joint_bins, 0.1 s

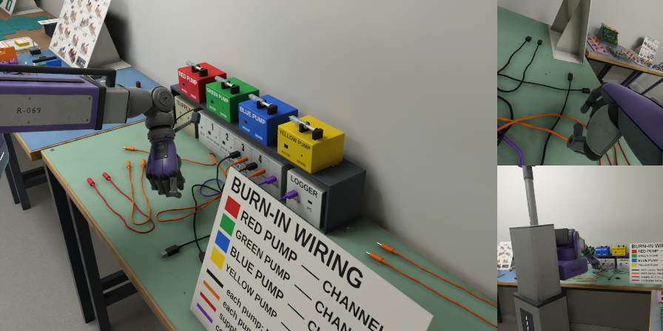R joints -32 73 44 -33 -94 143, 508 146 860, 21 -4 -98, -23 -97 -1, 6, tips 17 30 104, 18 66 105, 6 36 87, -9 31 78, -18 33 70. Torso joints 704. Base. Camera 483 -861 1530, 16 84 -51, 98 -20 -1

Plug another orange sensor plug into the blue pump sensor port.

128 128 128 128 128 128 19 128 128 128 128 128 128 128 128 128 128 128 128 128 128 128 128 128 128 128
